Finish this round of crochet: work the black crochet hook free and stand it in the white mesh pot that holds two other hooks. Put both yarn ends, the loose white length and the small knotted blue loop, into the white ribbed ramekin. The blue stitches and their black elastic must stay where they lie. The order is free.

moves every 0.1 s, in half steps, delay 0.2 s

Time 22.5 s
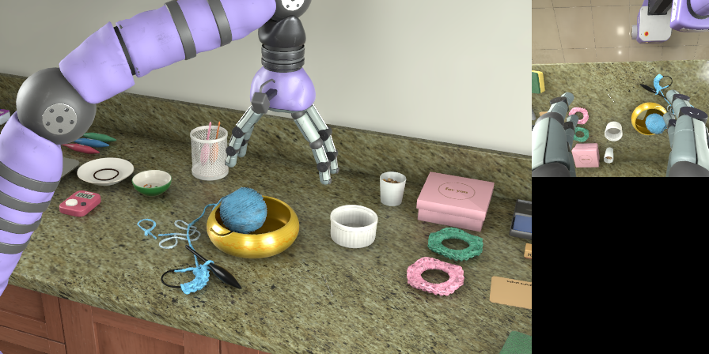C528 R506629502500600500407500537126t518426647i518574647m482574647r482426647e432597477

hold
R498502501500502500500t500506500i500494500m500494500r500506500
R496506502500508500500t500512500i500489500m500489500r500511500
R496512505500514500500i500489500m500489500r500511500
R493516508500522500500t500509499i500489499m500489499r500511499
R489522513500530500500t500506500i500489500m500489500r500511500
R486530516500536500500t500505500i500489500m500489500r500511500
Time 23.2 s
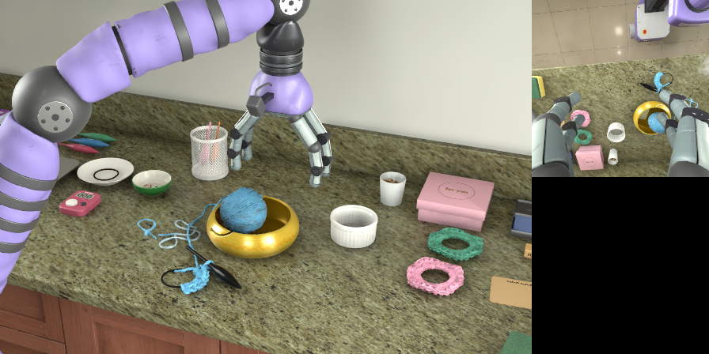C528 R505632503500600500412500547107t518439647i518561647m482561647r482439647e430596478

R484536517500544500500t500506500i500488500m500488500r500512500
R482540518500550500500t500507500i500489500m500489500r500511500
R481542521500552500500t500508500i500489500m500489500r500511500
R482546523500554500500t500508500i500488500m500488500r500512500
R481546521500556500500t500508500i500488500m500488500r500512500
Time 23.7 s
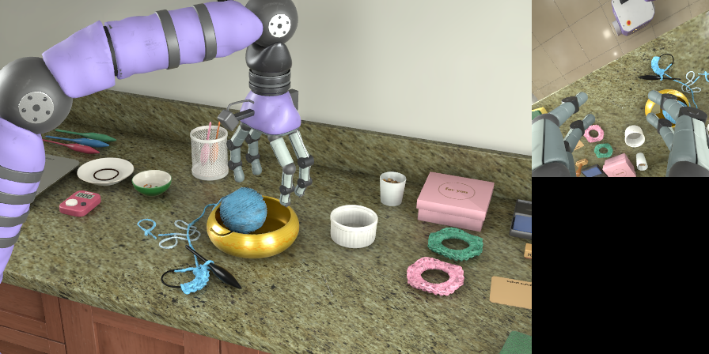C528 R500642508500600500440500580080t518449647i518545647m482545647r482455647e424594478

R480544522500556500500t500509500i500488500m500488500r500512500
R480544522500554500500t500509500i500488500m500488500r500512500
R480546522500554500500t500510500i500489500m500489500r500511500
R480544522502556499500t500512500i500494500m500494500r500506500
R480544522502556499500t500512500i500496500m500496500r500504500
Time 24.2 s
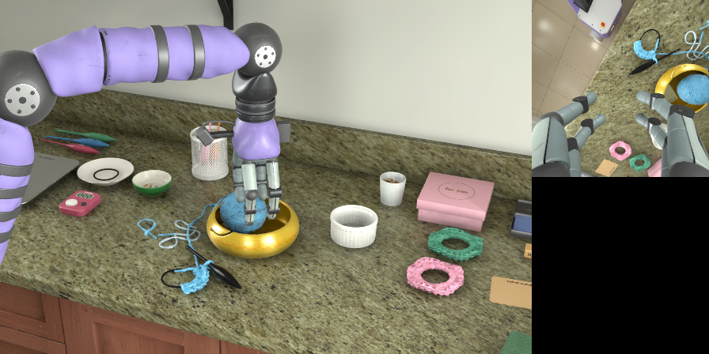C528 R495655514500600500489500599049t518462647i518527647m482527647r482473647e419592480

R480546522500556500500
R481548523500554500500t500507498i500486496m500486496r500514496
R479550524500554500500t500502500i500499500m500499500r500501500
R477552525500554500500t500504499i500495499m500495499r500505499
R479550524500550500500t500502501i500506502m500506502r500494502
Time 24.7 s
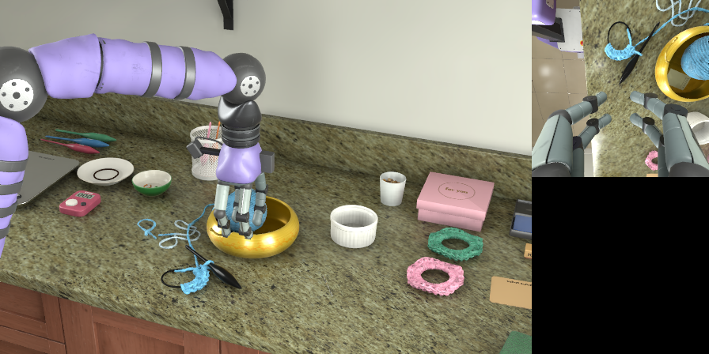C528 R489669520500600500541500591026t518475646i518517645m482517645r482483645e416592482

R480546522500544500500i500504501m500504501r500496501
R482538518500538500500
R486532516500530500500
R490524512500522500500
R493516508500514500500
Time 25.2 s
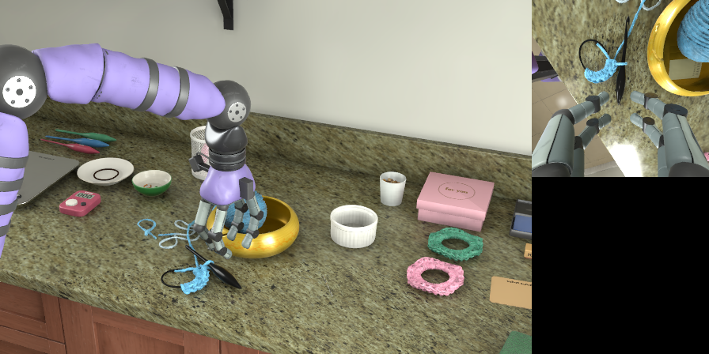C528 R484681526500600500573500568029t518477647i518523647m482523647r482477647e416592485

R495510503500508500500
hold
hold
hold
hold
R504504498
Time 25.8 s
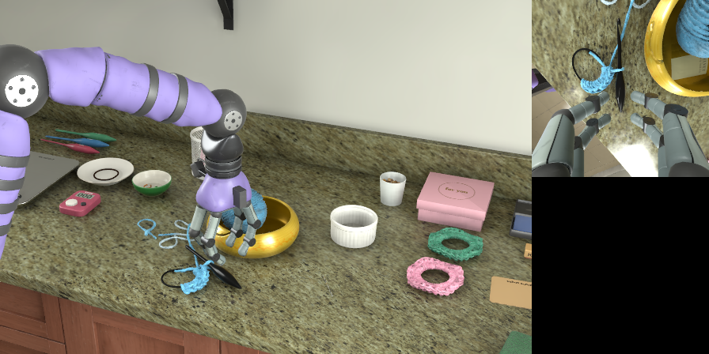C528 R483683527500600500578500562029t518477647i518523647m482523647r482477647e416593486

R504512495502500499500
R506524490
R508530485
R509536486
R506536490
R503532496
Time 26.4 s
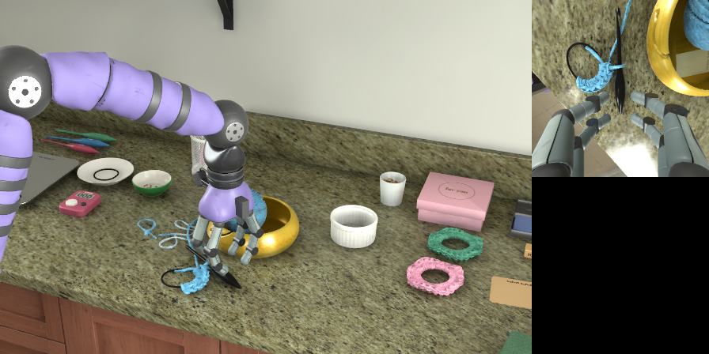C528 R484689525500600500578500563029t518477647i518523647m482523647r482477647e418593487

R502524499
R500518500
R500512500
hold
hold
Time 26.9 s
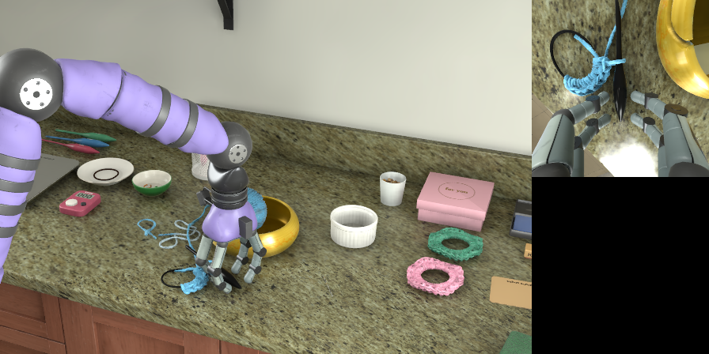C528 R485697524500600500578500563029t518477647i518523647m482523647r482477647e420595489

Rt500503500i500497500m500497500r500503500
Rt500505500i500495500m500495500r500505500
Rt500505500i500495500m500495500r500505500
Rt500505500i500495500m500495500r500505500
Rt500505500i500495500m500495500r500505500
Rt500505500i500495500m500495500r500505500
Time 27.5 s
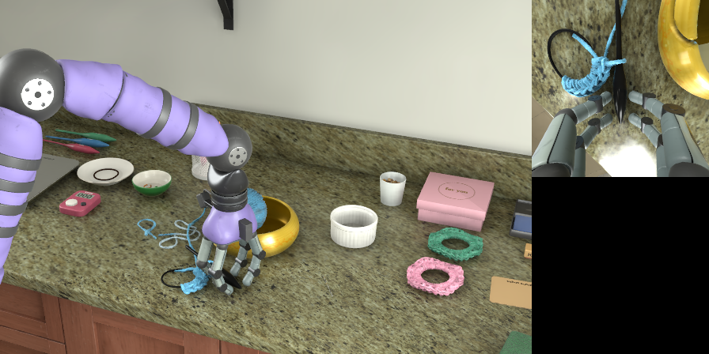C528 R485697524500600500578500563020t518482647i518518647m482518647r482482647e420595489

Rt500500499i500499500m500495500r500505500
Rt500499499m500494500r500506500
Rm500494500r500506500
Rm500494500r500506500
Rt500503499i500494498m500496498r500504498
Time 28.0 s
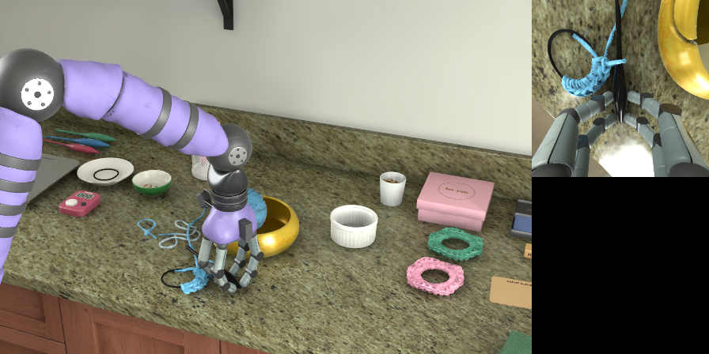C528 R485697524500600500578500563018t518483647i518517647m482512647r482488647e420595489

Rt500508497i500486495m500489494r500512494
Rt500513495i500480492m500482490r500519490
Rt500514494i500480491m500480490r500520490
Rm500481491
R504500494
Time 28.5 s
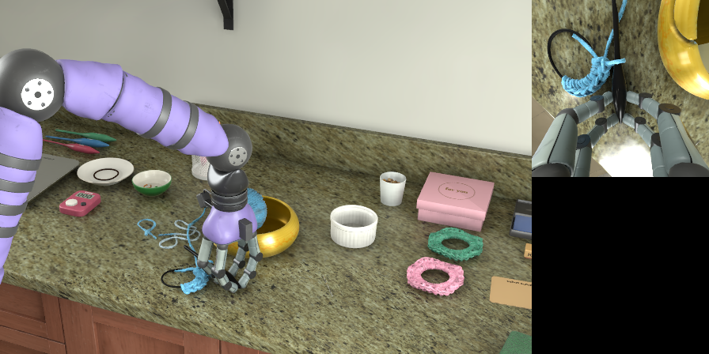C528 R485697524500600500578500563014t518484646i518514647m482509646r482490646e420595489

R508498489t500513495
R513498482i500481492
R518498475
R524498468
R527500466
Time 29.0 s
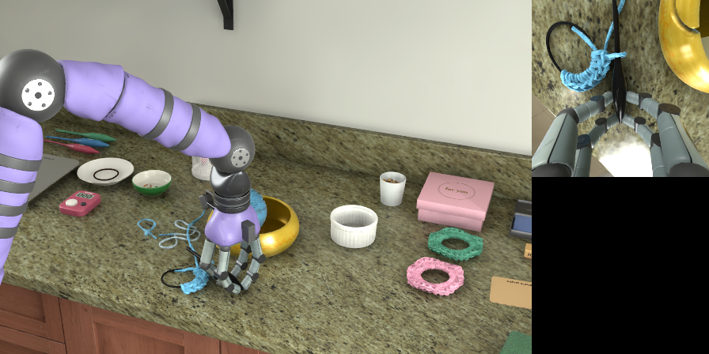C528 R487697522500600500578500563014t518484646i518514646m482509646r482490646e421595488

R528500463
R528500463
R529500460
R530498462
R527492466
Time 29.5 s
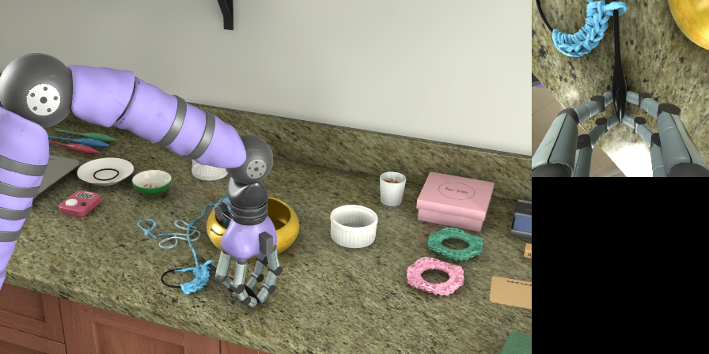C528 R495697511500600500578500562014t518484646i518514646m482509646r482490646e426596486

R522486468
R518476473
R515470481
R511474487
R505482493
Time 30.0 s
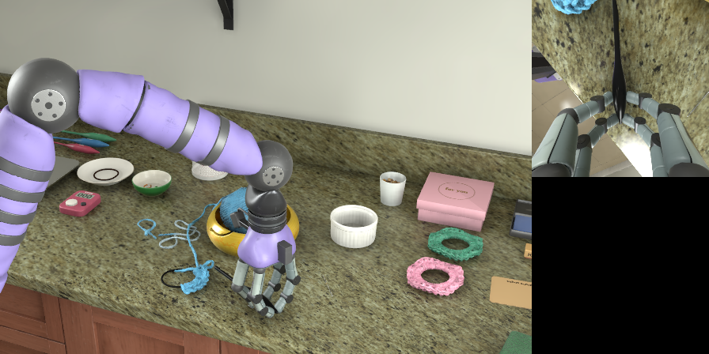C528 R501693503500600501578499563014t518484646i518514646m482509646r482490646e427596483

R501488497
hold
R500500500
hold
hold
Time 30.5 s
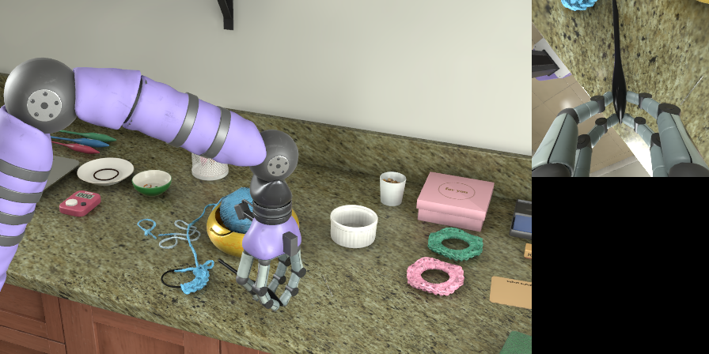C528 R502689501500600500578500563014t518484646i518514646m482509646r482490646e427596482

R498494505499498498500
R497484511499496498500
R493474517500494496500
R491464522500490491500
R487454531499486489500
R483446540497482486500
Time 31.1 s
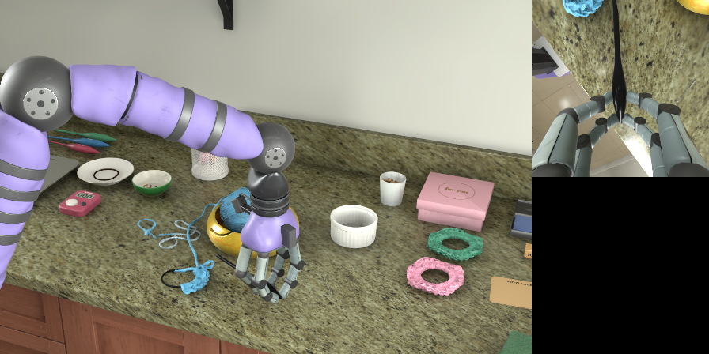C528 R502686503502600500576498565014t518484646i518514646m482509646r482490646e425595482

R478438554497476481500
R470434565497472477500
R468436573495468473500
R466440578495466469500
R463444586496464466500
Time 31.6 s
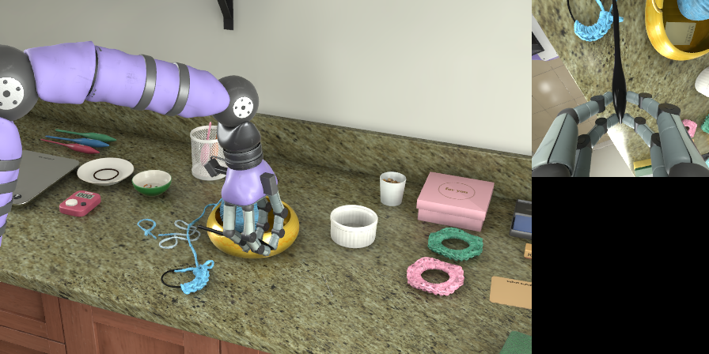C528 R496669519521598500558487581014t518484646i518514646m482509646r482490646e410589479

R461446590495460464500
R460448593496460462500
R458450594498462461500
R456450594498462461500
R458452594498464461500
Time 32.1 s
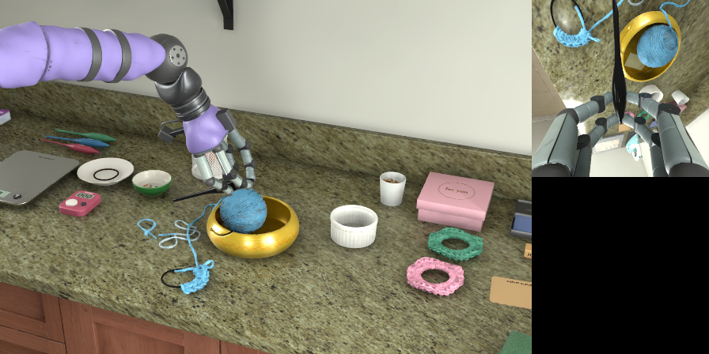C528 R486653544552585509519478596014t518484646i518514646m482509646r482490646e399587475

R461456594498466461500
R464460595498466461500
R464466595499468462500
R464470595501472463500
R465478599501474463500
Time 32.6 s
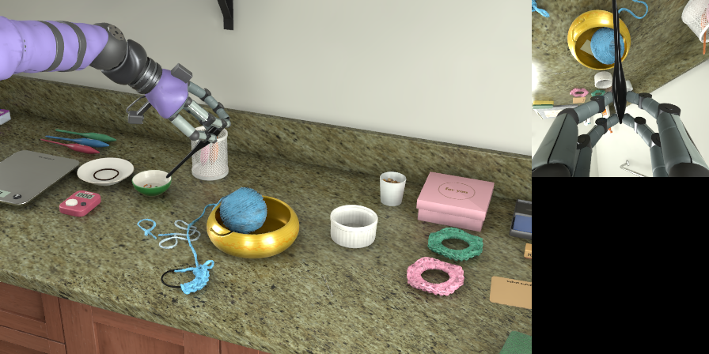C528 R476640571573562529478481596014t518484646i518514646m482509646r482490646e396587478

R468484600502476465500
R470488599502478465500
R470490599503478467500
R473492597504482469500
R479494594503484471500
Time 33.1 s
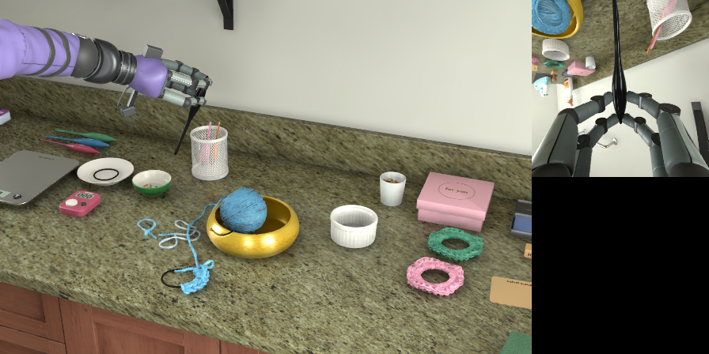C528 R467635596581538546454491588014t518484646i518514646m482509646r482490646e398590489

R484498591503486476500
R492500585503490480500
R496502576502492483500
R499504564503494487500
R502504548503496492500
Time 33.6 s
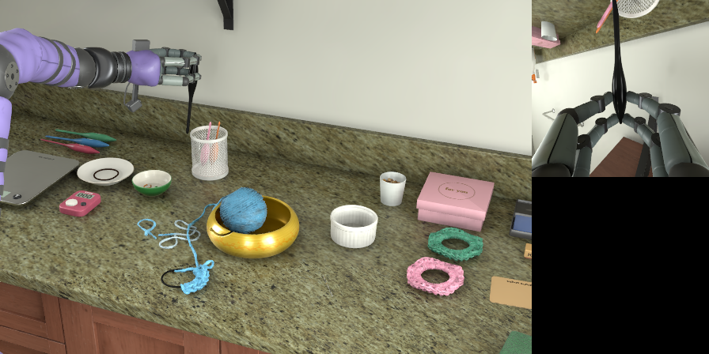C528 R462634625580515558441503581014t518484646i518514646m482509646r482490646e400600511

R506504538502496495500
R505504527
R502502517i500482493m500482492r500520490
R500500509
hold
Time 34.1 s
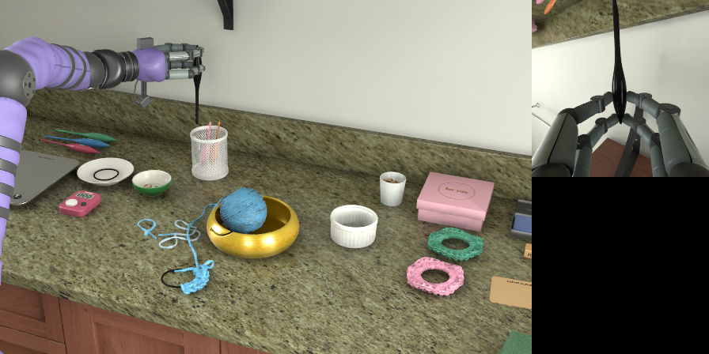C528 R463635636579510561439505579014t518484646i518514646m482509646r482490646e401605519

hold
hold
hold
R501506497
R500516496499500498500
R497530495
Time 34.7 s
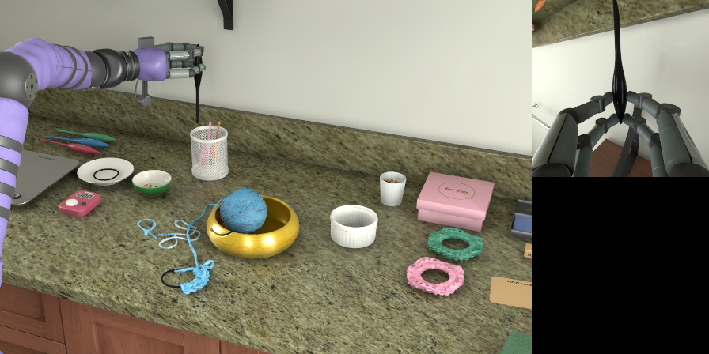C528 R463635637579510561438505579014t518485646i518515647m482510646r482491646e401606520

R497542495
R495548496
R495552494
R493554495
R495552496
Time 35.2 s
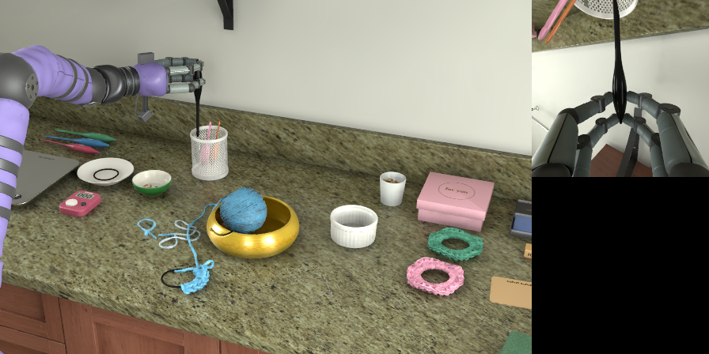C528 R462644636579509561438506579014t518485646i518515647m482510646r482491646e401607521

R497548495
R500542496e510510511
R500532496
R500528496
R496520497
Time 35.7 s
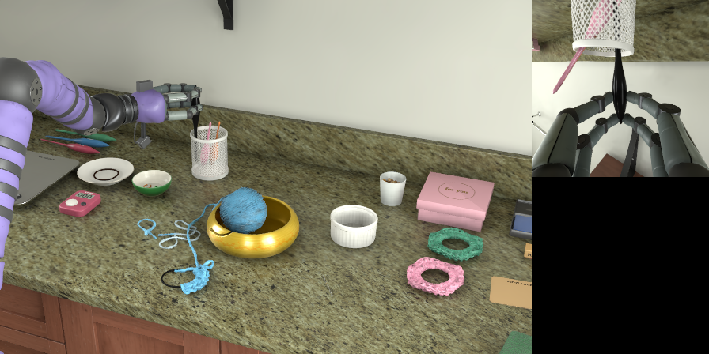C528 R461659634579509561438506579014t518485646i518515647m482510646r482491646e402610526

R499510498
R502504499
hold
hold
hold
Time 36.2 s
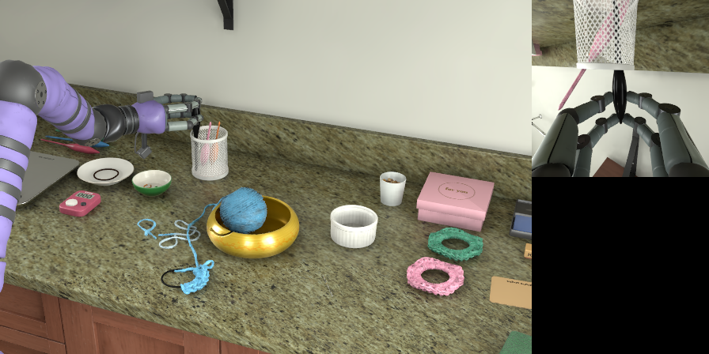C528 R461663634579509561438506579014t518485646i518515647m482510646r482491646e402612527

hold
Rt500510496i500486495m500486494r500515493
Rt500503499i500495498m500495498r500505498
Rt500499500i500501500m500501500r500499500
Rt500499500i500501500m500501500r500499500
Rt500498500i500502500m500502500r500498500
Rt500498500i500502500m500502500r500498500
Rt500494500i500505500m500507500r500493500
Rt500492500i500507500m500512500r500488500
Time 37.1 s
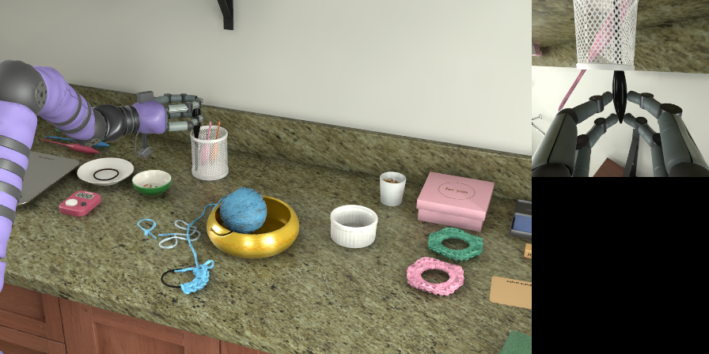C528 R461663634579509561438506579019t518482646i518517647m482512647r482488647e402611527

Rt500495500
Rt500499500
R497500499t500501500
R493496495
R486492489t500497500i500502499m500503500r500497500
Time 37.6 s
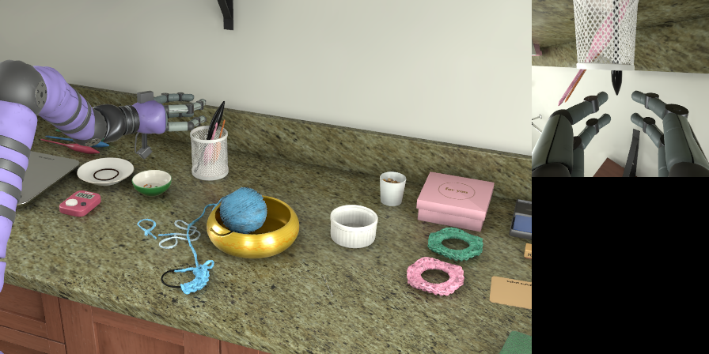C528 R461663634579509561438506579032t518476646i518524647m482524647r482476647e402611527

R477486481t500492500i500508499m500508500r500492500
R466480473t500491501i500508500m500509500r500491500
R458468466t500494500i500507500
R454460463
R455456465500500500500
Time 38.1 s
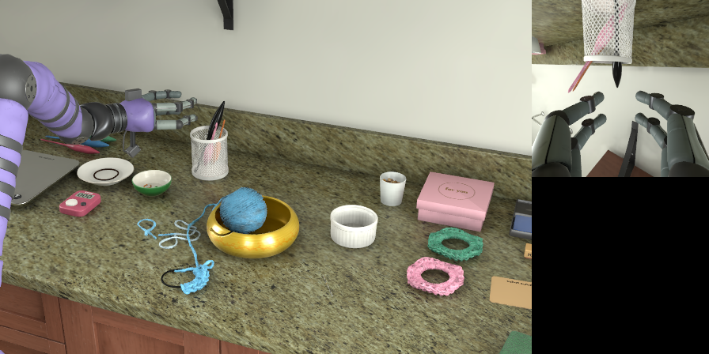C528 R453658628579509561438506578048t518468647i518531647m482532647r482468647e398606521

R459458469
R468468478
R481480485
R492490493
hold
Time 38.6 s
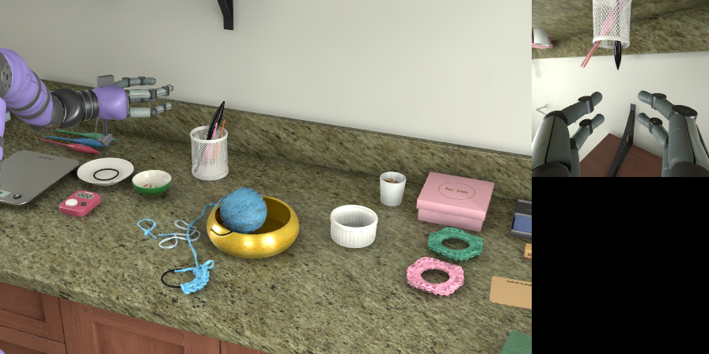C528 R444649621578509561438506578050t518467646i518533647m482533647r482467647e394600512

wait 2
Rt500498501i500502501m500502501r500498501
Rt500488503i500512502m500512502r500488502
Rt500477504i500526503m500526503r500474503
Rt500466500i500533500m500535500r500466500
Rt500471497i500530497m500530497r500470497
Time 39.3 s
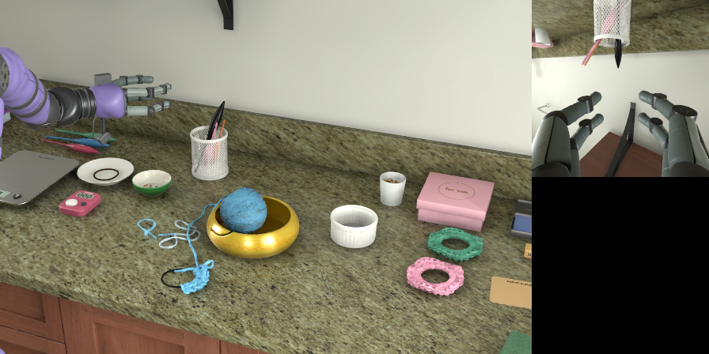C528 R443648620579509561438506578062t518461649i518539648m482539649r482461648e394599511

Ri500519497
Rt500491498i500509498
hold
Rt500499500
Rt500502500m500499500r500501500
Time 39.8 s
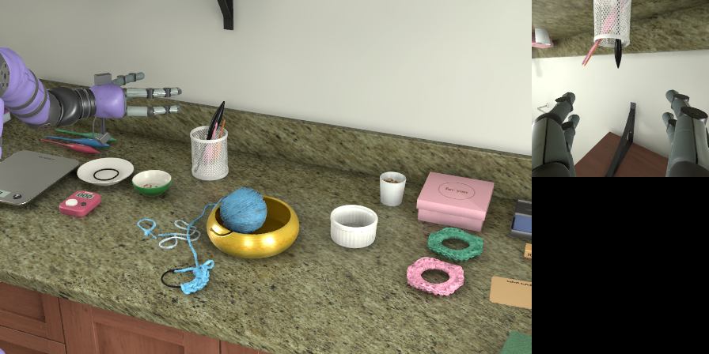C528 R443648620579509561438506578126t519426647i518574647m482573647r482427647e394599511

R501500497498500501500t500510500i500494500m500494500r500507500
R499500494492498502500t500512500i500488500m500488500r500512500
R498502487486498503500t500511500i500489500m500488500r500512500
R500504482478498505500t500508500i500489500m500489500r500511500
R501506479470496507500t500506500i500489500m500489500r500512500
